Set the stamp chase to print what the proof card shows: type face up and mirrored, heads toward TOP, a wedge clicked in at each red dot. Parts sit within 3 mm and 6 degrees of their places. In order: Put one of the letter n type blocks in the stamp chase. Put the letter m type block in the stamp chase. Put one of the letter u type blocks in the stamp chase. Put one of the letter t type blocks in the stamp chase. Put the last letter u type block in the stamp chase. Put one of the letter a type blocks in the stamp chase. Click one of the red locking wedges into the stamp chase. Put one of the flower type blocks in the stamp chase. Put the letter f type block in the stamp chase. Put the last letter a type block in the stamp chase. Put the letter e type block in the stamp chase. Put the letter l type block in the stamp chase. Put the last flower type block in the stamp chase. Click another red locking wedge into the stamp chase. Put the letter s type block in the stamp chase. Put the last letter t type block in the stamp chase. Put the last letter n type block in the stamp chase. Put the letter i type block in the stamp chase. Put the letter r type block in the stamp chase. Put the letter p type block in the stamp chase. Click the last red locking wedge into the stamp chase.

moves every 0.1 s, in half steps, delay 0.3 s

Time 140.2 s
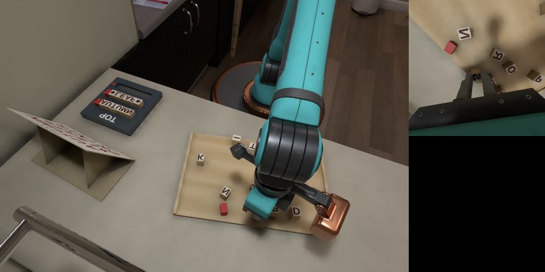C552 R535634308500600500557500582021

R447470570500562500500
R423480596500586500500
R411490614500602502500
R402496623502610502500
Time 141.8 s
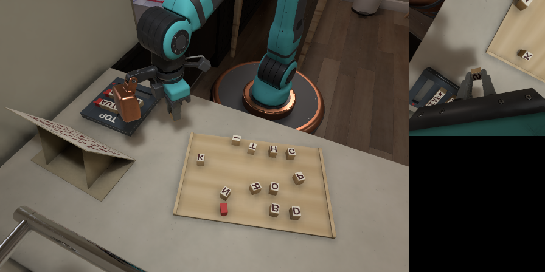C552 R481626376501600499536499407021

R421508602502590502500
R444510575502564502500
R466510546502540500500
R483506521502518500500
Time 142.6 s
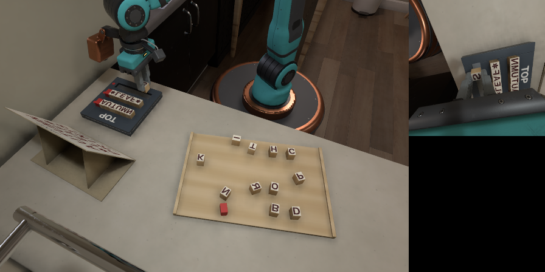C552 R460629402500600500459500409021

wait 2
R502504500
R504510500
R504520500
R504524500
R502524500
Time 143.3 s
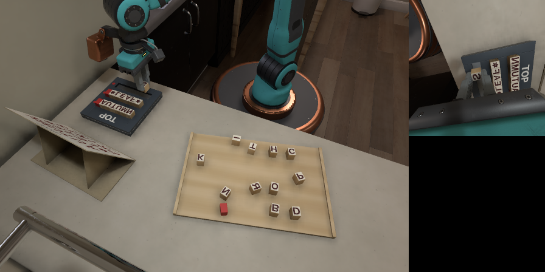C552 R460629402500600500459500409021

R502522502
R502518502
R504514500
R506508500
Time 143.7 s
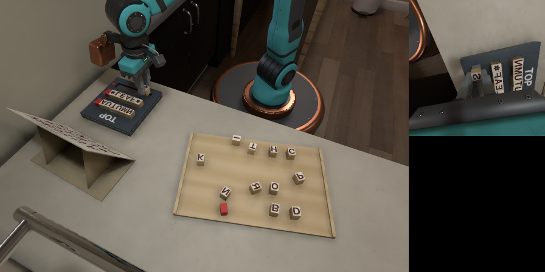C552 R460634401500600500459500409021

R506502498
hold
hold
hold
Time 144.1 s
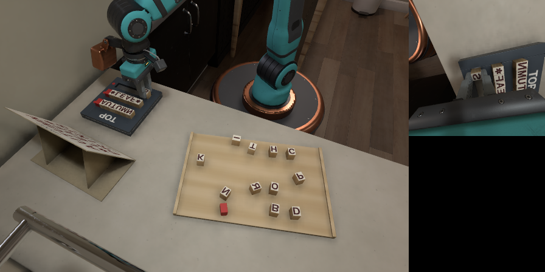C552 R461636401500600500459500409021

R502498502500502500514
R502498502500502500509
hold
hold
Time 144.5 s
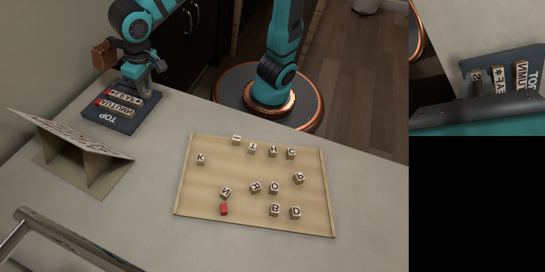C552 R461636401500600500459500409021

R502496502
R502488502
R502478500
R506466498
R512458495
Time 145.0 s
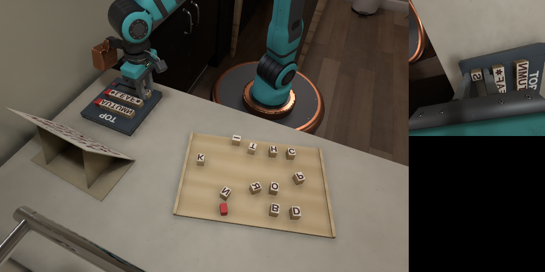C552 R461635401500600500458500409030

R533456482
R560462465500498500500
R593474444
R618484427500496500500
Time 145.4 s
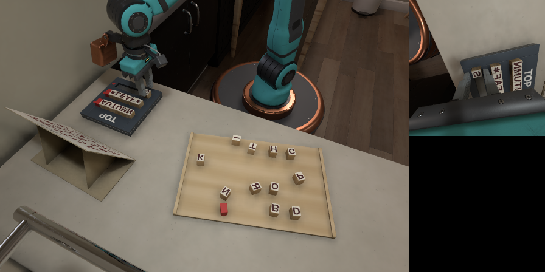C552 R463630400500600500458500409030

R632494418
R636496414
R638498412498498500500
R640498413
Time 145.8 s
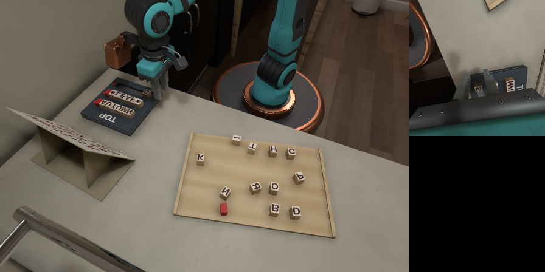C552 R480627389500600501460501409030

R640496413498496500500
R640496413
R640498413
R638500412498498498500
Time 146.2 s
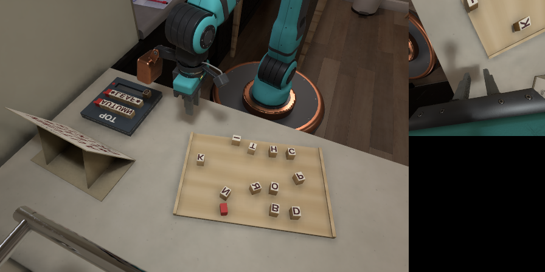C552 R503627374499600501461500408030

R628506420
R611512429498496498500
R580514450
R552512468
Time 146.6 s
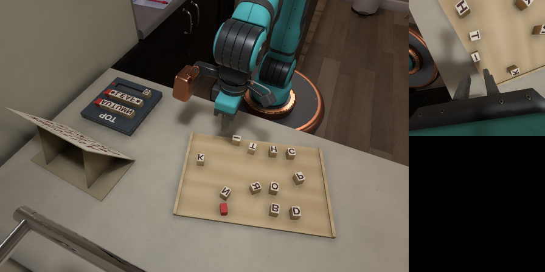C552 R526627359499600500462500408030

R525508487
hold
hold
hold
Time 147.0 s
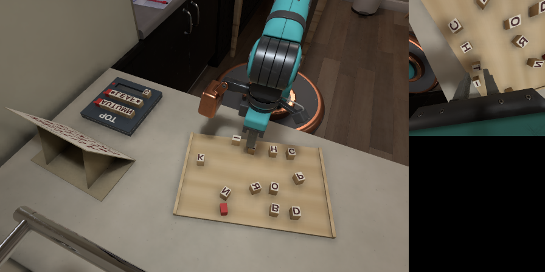C552 R537629352499600500463500407030

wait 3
R500508500
R500518500500498500500
R500528500
R500532502
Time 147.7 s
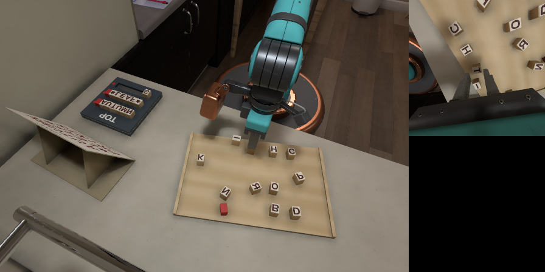C552 R537630352500600500463500407030

R502528502
R502522502
R502512500
R500506502500500500470
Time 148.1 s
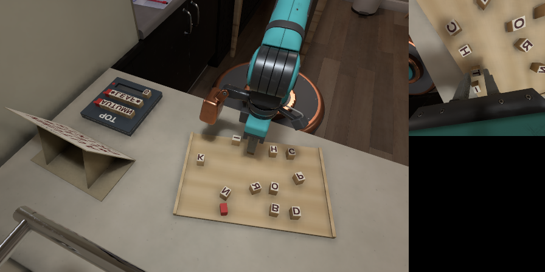C552 R537635352500600500464500407030

hold
hold
hold
hold
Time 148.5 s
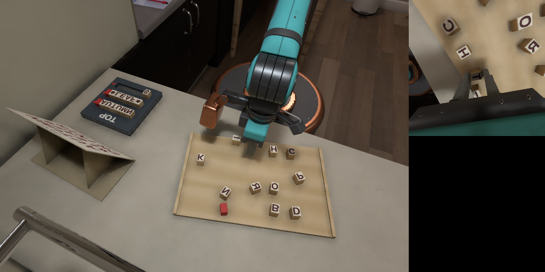C552 R537637352500600500464500407021

R502492502
R502482502
R502468502
R500458502
R494452504
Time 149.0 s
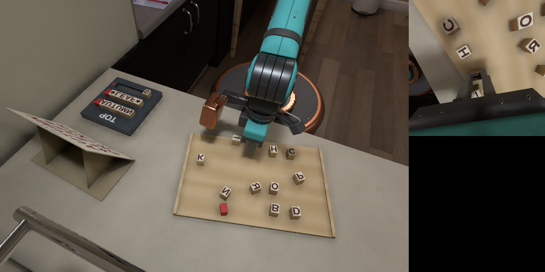C552 R537637352500600500464500407021

R483454511
R455462530
R424472550500502500500
R393482569
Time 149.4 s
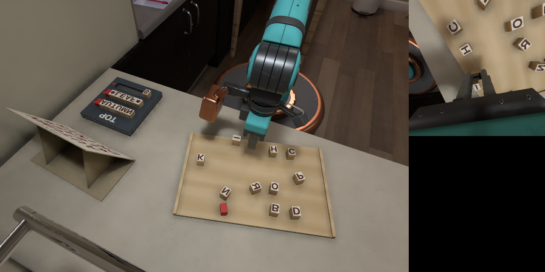C552 R536629352500600500464500407021

R374490582
R364494590500504502500
R360498591
R360498591502504502500
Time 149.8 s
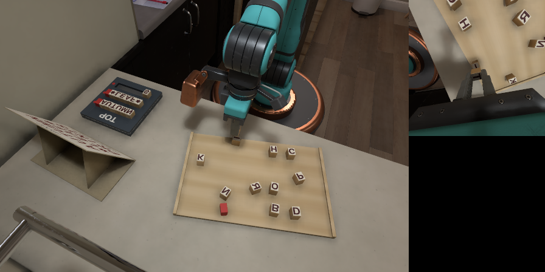C552 R520626362501600500463500407021

R358498591
R358498591502504502500
R357498593
R359498593
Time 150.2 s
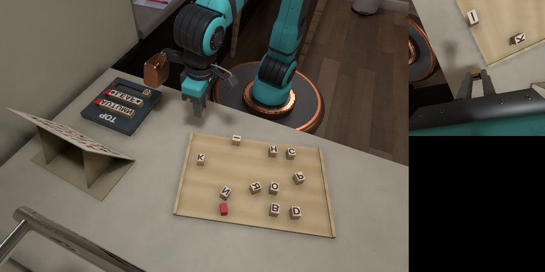C552 R496626377501600500461500408021

R362500592502502502500
R372504584502504502500
R388510575
R419512554
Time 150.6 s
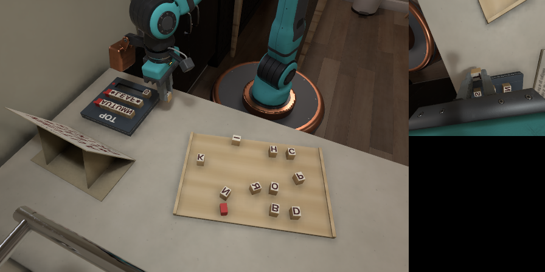C552 R472626393501600500460500408021

R450510534
R479506517
R494502508500500502500
hold
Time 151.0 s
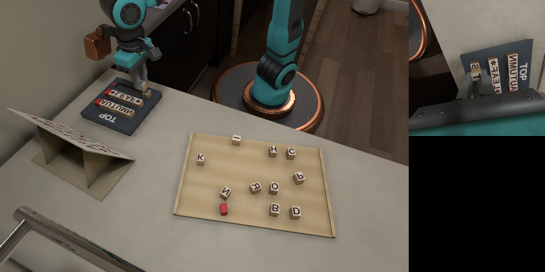C552 R456628403501600500459500409021

hold
hold
hold
hold
